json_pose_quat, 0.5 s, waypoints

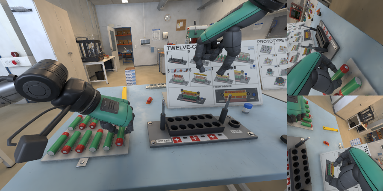R 573 -126 201, 25 -16 -95, 60 80 2, 16, tips 15 25 125, 15 69 125, 6 43 74, -9 40 66, -21 39 59. L 493 126 35, 38 15 -91, -19 98 8, 7, tips 15 -30 124, 16 -59 125, 7 -44 65, -10 -41 58, -22 -40 52. Base. Head 9 4. Camera 268 14 269, 89 15 -44, 14 -99 -6
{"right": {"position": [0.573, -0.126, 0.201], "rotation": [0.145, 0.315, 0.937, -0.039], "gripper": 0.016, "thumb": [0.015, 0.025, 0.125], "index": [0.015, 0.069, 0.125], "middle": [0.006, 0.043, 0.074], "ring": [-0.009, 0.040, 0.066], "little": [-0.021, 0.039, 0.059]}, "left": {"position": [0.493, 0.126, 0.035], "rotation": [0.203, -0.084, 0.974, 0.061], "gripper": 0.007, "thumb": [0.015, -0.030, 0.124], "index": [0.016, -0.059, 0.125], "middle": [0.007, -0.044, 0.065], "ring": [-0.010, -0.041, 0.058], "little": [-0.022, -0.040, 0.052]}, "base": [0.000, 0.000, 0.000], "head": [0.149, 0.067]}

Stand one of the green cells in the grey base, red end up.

{"right": {"position": [0.540, -0.068, 0.196], "rotation": [0.253, 0.202, 0.946, 0.000], "thumb": [0.015, 0.024, 0.124], "index": [0.016, 0.068, 0.125]}, "left": {"position": [0.503, 0.114, 0.088], "rotation": [0.044, -0.103, 0.993, 0.042], "gripper": 0.000, "thumb": [0.018, -0.051, 0.117], "index": [0.019, -0.039, 0.117], "middle": [0.007, -0.045, 0.062], "ring": [-0.010, -0.043, 0.056], "little": [-0.022, -0.042, 0.051]}, "head": [0.148, 0.069]}
